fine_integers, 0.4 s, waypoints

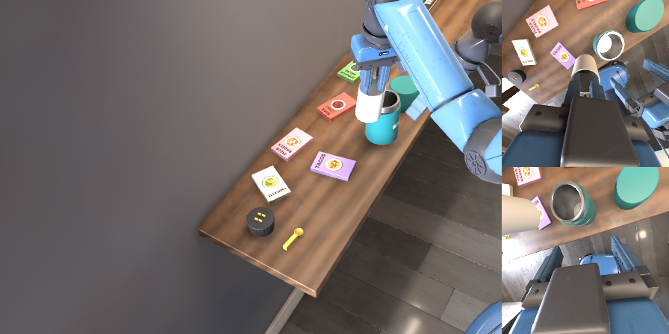R 497 -59 128, 36 21 -91, 4 -98 -21, 94. L 565 46 214, 11 -3 -99, -58 -81 -3, 21. Base. Camera 107 727 903, 54 -40 -74, -70 -70 -13
49741,-5925,12795,-28757,-9,-5465,9400,56452,4598,21398,-29856,9610,-1745,2094,0,0,0

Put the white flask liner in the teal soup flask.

49762,-5944,12785,-28746,-10,-5456,9400,58258,-2680,21270,-28805,12553,-498,2324,-16,-12,-2
